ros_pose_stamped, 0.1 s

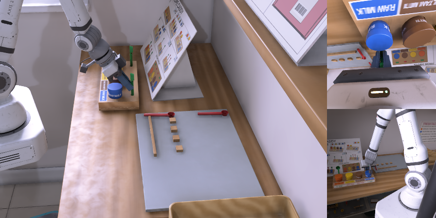R 490 40 894, 54 -20 -82, 35 94 0, 8. Camera 65 -1147 1626, 35 76 -55, 91 -42 1
pose: {position: {x: 0.4900, y: 0.0399, z: 0.8941}, orientation: {x: 0.169, y: 0.939, z: -0.052, w: 0.296}}
gripper: {position: 0.0084}

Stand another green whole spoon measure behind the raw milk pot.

pose: {position: {x: 0.4901, y: 0.0400, z: 0.8919}, orientation: {x: 0.169, y: 0.939, z: -0.052, w: 0.296}}
gripper: {position: 0.0254}
